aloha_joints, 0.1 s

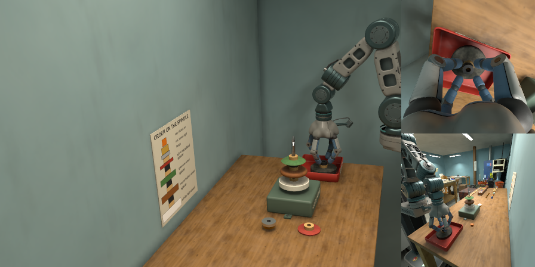R joints 28 -20 6 139 0 35 -73, 461 -114 63, 0 0 -100, 42 91 0, 42, tips 0 -31 158, 30 0 157, 0 30 158, -30 0 158. Torso joints 590. Base. Camera 217 1485 724, 41 -86 -32, -91 -41 -8
[0.495, -0.356, 0.103, 2.428, -0.001, 0.609, -1.279, 0.26, 0.000, -0.031, 0.158, 0.030, 0.000, 0.157, 0.000, 0.030, 0.158, -0.030, 0.000, 0.158, 0.590, 0.000, 0.000, 0.000]

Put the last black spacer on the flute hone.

[0.495, -0.357, 0.131, 2.443, 0.000, 0.563, -1.278, 0.26, 0.000, -0.030, 0.158, 0.030, 0.000, 0.157, 0.000, 0.030, 0.158, -0.030, 0.000, 0.158, 0.590, 0.000, 0.000, 0.000]
